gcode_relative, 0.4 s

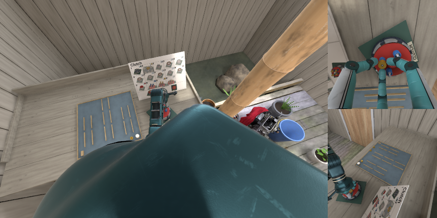R 347 -391 96, 0 0 -100, -36 93 0, 25, tips 0 -21 152, 18 10 152, -18 10 153. Base. Head -53 63. Camera 69 -51 885, 28 -36 -89, -79 -61 0

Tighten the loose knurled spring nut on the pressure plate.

G91 G1 X0.6 Y0.3 Z-0.3 A0.0 B0.0 C0.0 S15.4
M100 (thumb) 0.0 5.0 0.0
M100 (index) -4.1 -2.9 -0.1
M100 (middle) 5.3 -3.0 -0.1
